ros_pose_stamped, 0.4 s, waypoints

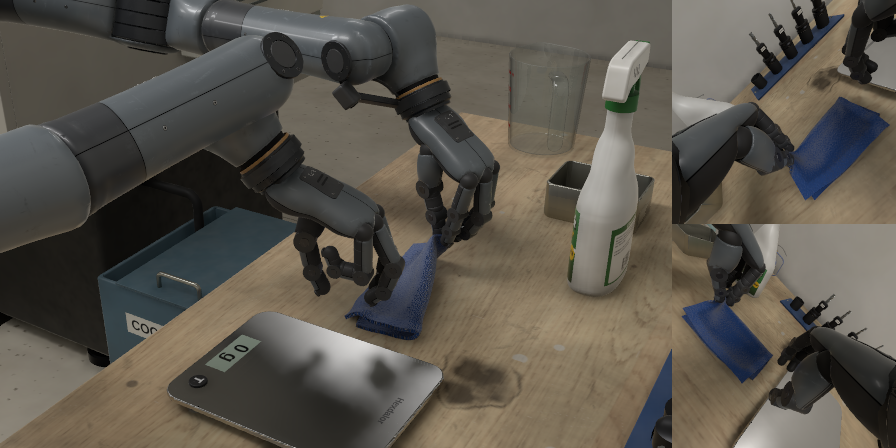R 515 -298 69, 5 -3 -100, 88 -47 6, 37, tips 17 20 123, 26 73 125, 6 74 124, -13 40 67. L 658 -196 61, -4 3 -100, -57 82 5, 0, tips 16 -38 124, 24 -53 126, 6 -55 125, -13 -48 121. Camera 323 -1056 536, 21 87 -45, 97 -24 -1
right_pose: {position: {x: 0.5153, y: -0.2982, z: 0.0692}, orientation: {x: 0.858, y: 0.513, z: 0.014, w: 0.025}}
right_gripper: {position: 0.0375}
right_thumb: {thumb_x: 0.0169, thumb_y: 0.0197, thumb_z: 0.1230}
right_index: {index_x: 0.0259, index_y: 0.0735, index_z: 0.1246}
right_middle: {middle_x: 0.0056, middle_y: 0.0738, middle_z: 0.1241}
right_ring: {ring_x: -0.0131, ring_y: 0.0402, ring_z: 0.0671}
left_pose: {position: {x: 0.6577, y: -0.1962, z: 0.0610}, orientation: {x: 0.300, y: -0.953, z: -0.021, w: 0.016}}
left_gripper: {position: 0.0000}
left_thumb: {thumb_x: 0.0161, thumb_y: -0.0379, thumb_z: 0.1241}
left_index: {index_x: 0.0240, index_y: -0.0534, index_z: 0.1258}
left_middle: {middle_x: 0.0056, middle_y: -0.0546, middle_z: 0.1253}
left_ring: {ring_x: -0.0126, ring_y: -0.0478, ring_z: 0.1213}

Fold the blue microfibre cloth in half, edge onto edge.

right_pose: {position: {x: 0.5152, y: -0.2985, z: 0.0691}, orientation: {x: 0.858, y: 0.513, z: 0.014, w: 0.026}}
right_gripper: {position: 0.0377}
right_thumb: {thumb_x: 0.0170, thumb_y: 0.0193, thumb_z: 0.1230}
right_index: {index_x: 0.0259, index_y: 0.0737, index_z: 0.1246}
right_middle: {middle_x: 0.0056, middle_y: 0.0740, middle_z: 0.1241}
right_ring: {ring_x: -0.0131, ring_y: 0.0402, ring_z: 0.0672}
left_pose: {position: {x: 0.6363, y: -0.2103, z: 0.1330}, orientation: {x: 0.301, y: -0.954, z: -0.009, w: 0.011}}
left_thumb: {thumb_x: 0.0230, thumb_y: -0.0779, thumb_z: 0.1023}
left_index: {index_x: 0.0219, index_y: -0.0265, index_z: 0.1125}
left_middle: {middle_x: 0.0056, middle_y: -0.0423, middle_z: 0.1189}
left_ring: {ring_x: -0.0122, ring_y: -0.0478, ring_z: 0.1213}
